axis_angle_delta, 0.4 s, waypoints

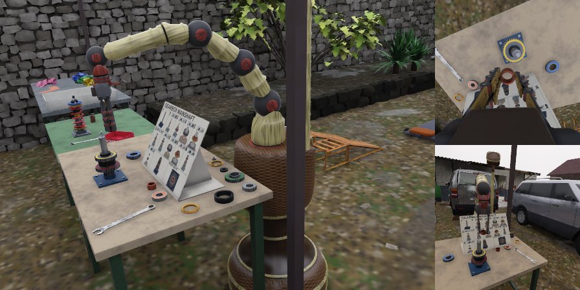R 719 -159 259, -1 1 -100, -28 -96 0, 35. Base. Camera 985 1333 670, -42 -84 -35, -88 48 -7

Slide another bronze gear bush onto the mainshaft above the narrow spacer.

position: 4.0 -4.2 0.6; rotation: -0.58 -0.09 -0.81 0.9; gripper: 0.0
base: 0.1 0.0 0.0
